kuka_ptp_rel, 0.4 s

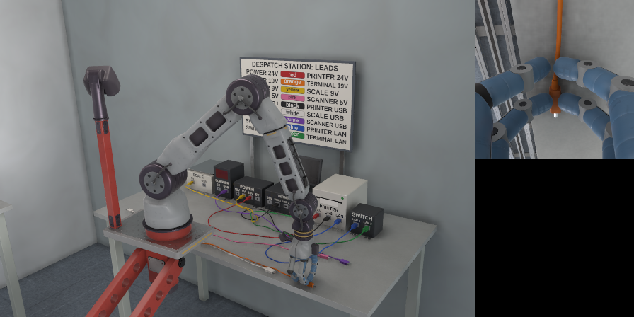R joints 79 42 118 0 21 -72, 360 -471 819, 0 1 -100, 99 -12 0, 2, tips 19 -11 144, 18 7 142, -18 10 143, -18 -10 143. Torso joints 441. Base. Camera -838 -1025 1661, 80 52 -31, 54 -84 -4

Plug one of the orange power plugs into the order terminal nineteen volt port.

PTP_REL {A1 -0.05, A2 0.08, A3 0.23, A4 -0.61, A5 -0.46, A6 0.60}
GRIP(18.2)
SET_thumb({thumb_x 0.0, thumb_y 1.4, thumb_z 0.9})
SET_index({index_x 0.0, index_y -1.3, index_z 0.8})
SET_middle({middle_x 0.0, middle_y -1.3, middle_z 1.0})
SET_ring({ring_x 0.0, ring_y 1.3, ring_z 0.9})
